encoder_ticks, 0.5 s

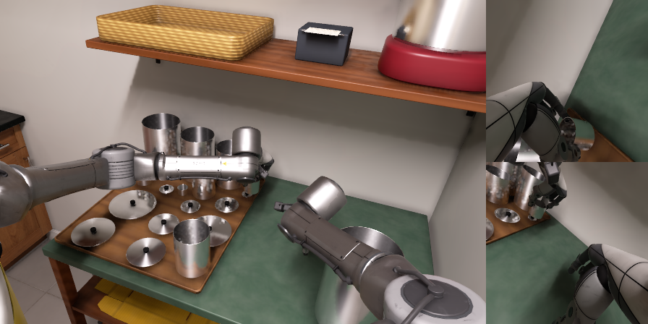R joints 84 34 -90 89 58 -44 54, 738 32 104, 1 0 -100, 82 57 1, 57, tips 10 1 134, 16 101 135, 7 47 80, -11 43 71. L joints 57 39 -51 79 26 -81 44, 809 306 101, -2 35 -94, -99 -10 -2, 30, tips 13 -16 134, 17 -75 136, 7 -48 67, -12 -47 60. Torso joints 749. Base. Camera 153 -344 733, 58 62 -52, 75 -66 5
3004,2440,1022,3066,2712,1543,2659,57,10,1,134,16,101,135,7,47,80,-11,43,71,2699,2495,1464,2941,2346,1124,2552,30,13,-16,134,17,-75,136,7,-48,67,-12,-47,60,749,0,0,2048

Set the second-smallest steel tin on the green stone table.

3005,2439,1022,3065,2712,1542,2659,58,10,0,134,16,102,135,7,47,80,-11,43,72,2628,2498,1452,3207,2315,999,2603,14,16,-39,130,20,-53,129,7,-48,67,-12,-47,60,748,0,0,2048
